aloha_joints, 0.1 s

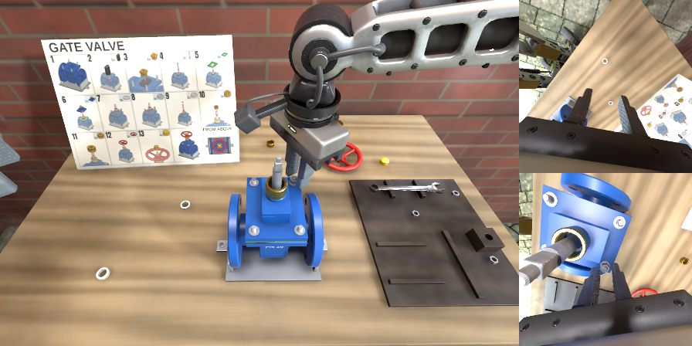R joints 104 27 -104 108 -80 79 -42, 392 -64 161, 0 0 -100, 86 52 0, 20. L joints 145 73 -122 129 -65 97 -7, 301 284 274, 0 0 -100, 87 50 0, 43. Torso joints 353. Base. Head 0 49. Camera 118 0 475, 66 0 -75, 0 -100 0
[2.538, 1.274, -2.135, 2.259, -1.140, 1.697, -0.116, 0.39, 1.815, 0.466, -1.813, 1.885, -1.402, 1.379, -0.736, 0.18, 0.353, 0.000, 0.000, 0.000, 0.000, 0.849]

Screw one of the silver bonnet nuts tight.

[2.537, 1.274, -2.136, 2.260, -1.142, 1.695, -0.115, 0.39, 1.792, 0.459, -1.791, 1.872, -1.417, 1.400, -1.223, 0.18, 0.354, 0.000, 0.000, 0.000, 0.000, 0.849]
